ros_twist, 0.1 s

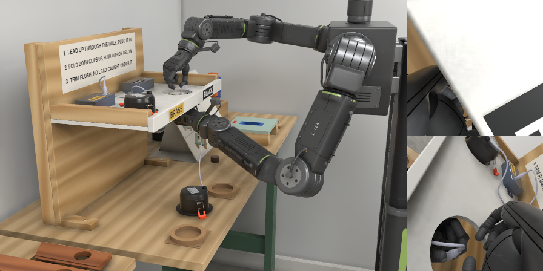R 573 26 299, 11 -5 -99, 40 92 0, 13, tips 14 21 91, 14 58 91, 5 36 63, -8 34 56, -18 33 50. L 569 18 264, 37 -88 31, -92 -39 0, 2, tips 14 -28 90, 16 -47 92, 5 -38 55, -9 -36 49, -18 -34 45. Base. Camera 106 1460 588, 25 -93 -28, -97 -26 -1

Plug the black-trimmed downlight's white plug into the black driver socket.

right_twist: {linear: {x: -0.030, y: -0.011, z: -0.063}, angular: {x: 0.01, y: 0.01, z: -0.09}}
right_gripper: {position: 0.014}
right_thumb: {thumb_x: 0.000, thumb_y: 0.000, thumb_z: 0.000}
right_index: {index_x: 0.000, index_y: 0.000, index_z: 0.000}
right_middle: {middle_x: 0.000, middle_y: 0.000, middle_z: 0.000}
right_ring: {ring_x: 0.000, ring_y: 0.000, ring_z: 0.000}
right_little: {little_x: 0.000, little_y: 0.000, little_z: 0.000}
left_twist: {linear: {x: -0.002, y: 0.004, z: 0.002}, angular: {x: 0.00, y: 0.00, z: 0.00}}
left_gripper: {position: 0.000}
left_thumb: {thumb_x: 0.000, thumb_y: 0.000, thumb_z: 0.000}
left_index: {index_x: 0.000, index_y: 0.000, index_z: 0.000}
left_middle: {middle_x: 0.000, middle_y: 0.000, middle_z: 0.000}
left_ring: {ring_x: 0.000, ring_y: 0.000, ring_z: 0.000}
left_little: {little_x: 0.000, little_y: 0.000, little_z: 0.000}
cmd_vel: {linear: {x: 0.000, y: 0.000}, angular: {z: 0.00}}
